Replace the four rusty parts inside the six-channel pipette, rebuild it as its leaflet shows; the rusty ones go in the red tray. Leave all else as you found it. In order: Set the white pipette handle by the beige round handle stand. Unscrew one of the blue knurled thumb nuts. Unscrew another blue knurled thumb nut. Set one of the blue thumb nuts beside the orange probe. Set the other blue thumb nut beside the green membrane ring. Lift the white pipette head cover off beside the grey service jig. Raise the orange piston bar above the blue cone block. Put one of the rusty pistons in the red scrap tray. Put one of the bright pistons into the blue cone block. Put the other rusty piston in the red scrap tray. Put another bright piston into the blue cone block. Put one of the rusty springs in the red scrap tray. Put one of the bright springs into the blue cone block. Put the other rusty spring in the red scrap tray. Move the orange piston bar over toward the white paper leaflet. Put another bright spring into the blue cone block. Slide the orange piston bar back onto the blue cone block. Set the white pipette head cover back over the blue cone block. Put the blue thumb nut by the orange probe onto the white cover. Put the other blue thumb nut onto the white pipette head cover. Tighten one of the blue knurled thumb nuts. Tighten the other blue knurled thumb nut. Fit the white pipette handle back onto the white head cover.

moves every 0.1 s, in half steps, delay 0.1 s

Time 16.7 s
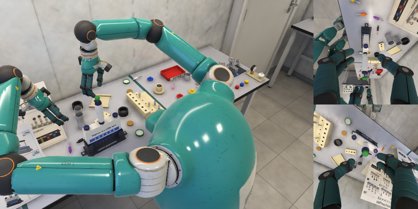C543 R447645429500600500469500405051t500466645i512534647m488534646e504604475 L416659406534590526441500580056t500538646i512464647m488464647e421623322

E577599
E565583
E541552
hold
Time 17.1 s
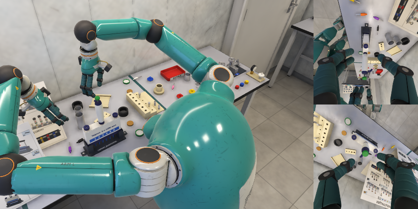C543 R447645429500600500469500405051t500466645i512534647m488534646e503604475 L416659406534590526441500580056t500538646i512464647m488464647e421623322

hold
hold
hold
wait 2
R503520501 L510514506503500496500
